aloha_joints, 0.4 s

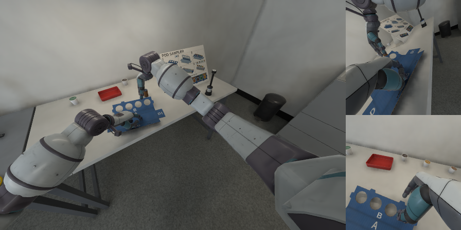R joints 87 21 -39 78 44 -86 41, 906 -83 84, -20 28 -94, 98 -3 -22, 27, tips 22 25 153, 22 88 155, 9 55 93. L joints 72 38 -52 113 44 -63 17, 707 27 2, 10 -9 -99, -74 66 -13, 0, tips 44 -95 117, 40 -136 149, 7 -50 80. Torso joints 387. Base. Head -23 45. Camera 226 -31 539, 65 -27 -71, -39 -92 0
[1.257, 0.669, -0.906, 1.977, 0.776, -1.092, 0.302, 0.00, 0.044, -0.095, 0.117, 0.040, -0.136, 0.149, 0.007, -0.050, 0.080, 1.516, 0.369, -0.675, 1.362, 0.772, -1.497, 0.708, 0.22, 0.022, 0.025, 0.153, 0.022, 0.088, 0.155, 0.009, 0.055, 0.093, 0.387, 0.000, 0.000, 0.000, -0.399, 0.790]

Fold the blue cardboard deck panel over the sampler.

[1.244, 0.665, -0.916, 1.956, 0.767, -1.074, 0.291, 0.00, 0.044, -0.095, 0.118, 0.040, -0.136, 0.150, 0.007, -0.050, 0.080, 1.496, 0.367, -0.668, 1.344, 0.776, -1.468, 0.698, 0.18, 0.022, 0.029, 0.153, 0.023, 0.082, 0.154, 0.008, 0.055, 0.093, 0.386, 0.000, 0.000, 0.000, -0.399, 0.790]
